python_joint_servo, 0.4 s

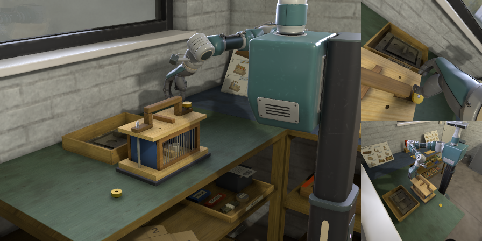R joints 86 57 -88 127 50 -87 86, 496 -158 1041, 0 -1 -100, 97 -25 0, 36, tips 21 22 125, 24 73 126, 7 73 125, -10 40 66, -22 39 60. Torso joints 749. Base. Camera -315 1100 1486, 50 -80 -33, -85 -53 -1
arm.servo_j([1.506, 0.991, -1.544, 2.225, 0.875, -1.527, 1.499])
arm.gripper.move(0.036)
arm.move_thumb(0.021, 0.022, 0.125)
arm.move_index(0.024, 0.073, 0.126)
arm.move_middle(0.007, 0.073, 0.125)
arm.move_ring(-0.010, 0.040, 0.066)
arm.move_little(-0.022, 0.039, 0.060)
torso.move(0.749)
base.move(0.000, 0.000, 0.000)

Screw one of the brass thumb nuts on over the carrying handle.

arm.servo_j([1.497, 1.078, -1.536, 2.277, 0.874, -1.505, 1.468])
arm.gripper.move(0.035)
arm.move_thumb(0.012, 0.023, 0.124)
arm.move_little(-0.021, 0.039, 0.060)
base.move(0.000, 0.000, -0.001)
